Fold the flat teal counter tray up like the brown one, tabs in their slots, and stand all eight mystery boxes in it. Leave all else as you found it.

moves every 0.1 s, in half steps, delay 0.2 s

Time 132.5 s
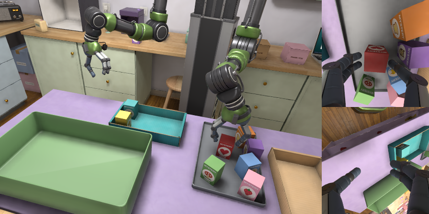C535 R434609471528589463582458461065t500458641i512540642m488540642e496575538 L565628389500600500593500464057t500537645i512462647m488463646e590572471

Lt500495500i500505500m500505500
L503494501t500496500i500505500m500505500
L503470501t500496500i500505500m500505500
L501438502t500499500i500501500m500501500
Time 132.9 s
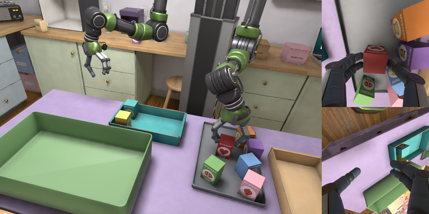C535 R434609471528589463582458461065t500458641i512540642m488540642e496575538 L565628389500600500593500464048t500532645i512467647m488467646e590572471

L499396503500502500500t500496499i500503499m500502499
L489372506500506500500t500492498i500505499m500505499
L452384517500524500500t500491498i500506499m500506499
L410414531500546500500t500491498i500507498m500507499
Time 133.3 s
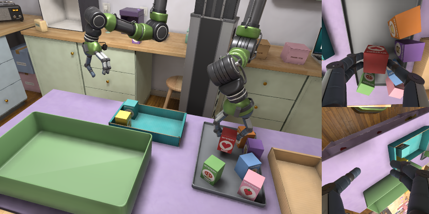C535 R434609471528589463582458461065t500458641i512540642m488540642e496575538 L565615389500600500593500463046t500532645i512468647m488468646e590572471

L374452544500564500500i500507499
L355478552500574500500
L345494555500580500500
L342500557501582502500
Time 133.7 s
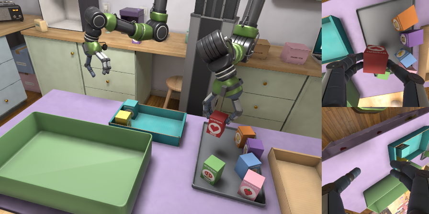C535 R434609471528589463582458461065t500458641i512540642m488540642e496575538 L548604394500600500578500437045t500531645i512468647m488468646e585571472

L339502556501582502500
L339504556501580502500
L341504555501580502500
L341504555501582502500
